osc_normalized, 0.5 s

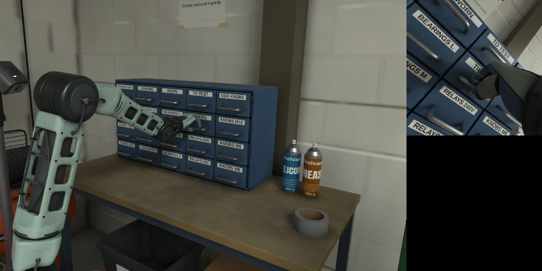R 733 466 1092, 55 55 -63, 44 45 78, 2, tips 13 35 104, 18 49 105, 4 50 105, -10 51 102, -23 47 92. Camera 542 -834 1363, 17 96 -22, 98 -17 2

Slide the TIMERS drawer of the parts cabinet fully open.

[-0.317, -0.319, -0.002, 0.000, 0.000, 0.000, 1.00, 0.000, 0.000, 0.000, 0.000, 0.000, 0.000, 0.000, 0.000, 0.000, 0.003, -0.007, -0.008, 0.000, 0.000, 0.000]
